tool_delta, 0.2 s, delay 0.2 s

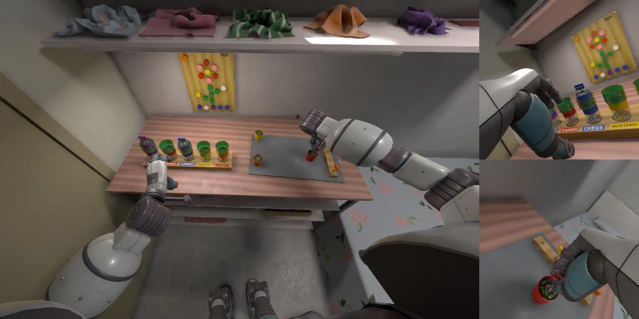R 409 638 568, 5 100 1, 95 -5 31, 0, tips 22 47 153, 33 68 154, 9 68 154. L -284 553 354, -9 83 55, 37 54 -75, 80, tips 21 -8 153, 33 -107 154, 9 -108 155. Base. Head -8 53. Camera 746, 0 80 61, 100 0 0

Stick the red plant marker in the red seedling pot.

R500498520500500500499t502520492i498490496m499490495 L500500500500500500501t500500500i500500500m500500500 B500500500
